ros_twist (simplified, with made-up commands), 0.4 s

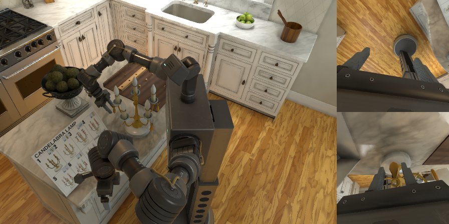R 465 -348 149, -48 10 -87, -24 -97 2, 42. L 359 361 441, 0 0 -100, 0 -100 0, 110. Base. Camera 196 809 1341, -6 -69 -73, -100 4 4

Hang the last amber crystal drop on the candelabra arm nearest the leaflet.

right_twist: {linear: {x: 0.049, y: -0.045, z: 0.095}, angular: {x: 0.11, y: -0.20, z: -0.20}}
right_gripper: {position: 0.042}
left_twist: {linear: {x: 0.000, y: 0.001, z: 0.000}, angular: {x: 0.00, y: 0.00, z: 0.00}}
left_gripper: {position: 0.110}
cmd_vel: {linear: {x: 0.000, y: 0.000}, angular: {z: 0.000}}
